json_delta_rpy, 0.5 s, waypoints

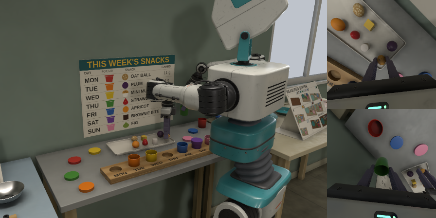R 573 -308 131, 30 18 -94, -50 87 0, 52. L 506 -76 38, 0 0 -100, 50 -86 0, 31. Base. Camera -425 1019 633, 63 -72 -30, -75 -66 2

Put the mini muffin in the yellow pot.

{"right": {"position": {"x": -0.1, "y": 0.0, "z": 0.2}, "grip": 0.36}, "left": {"position": {"x": -33.2, "y": 69.9, "z": 59.2}, "rotation": {"roll": -0.1, "pitch": 0.0, "yaw": 0.0}, "grip": 0.21}}
